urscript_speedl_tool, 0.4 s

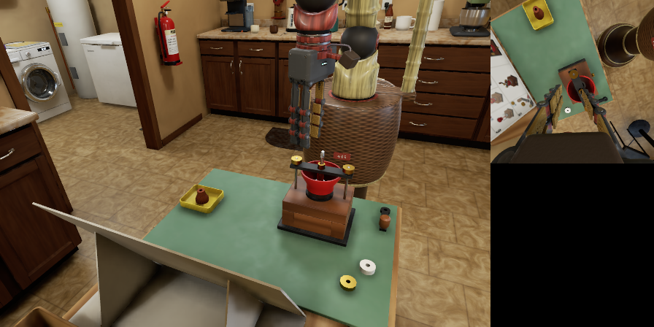R 122 297 622, 0 100 0, 72 0 70, 44. Camera 1399, -3 51 86, 100 5 0

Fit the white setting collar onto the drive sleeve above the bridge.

speedl(in_tool([-0.187, -0.041, 0.046, 0.00, -0.01, -0.72]), a=5)
rq_move(170)
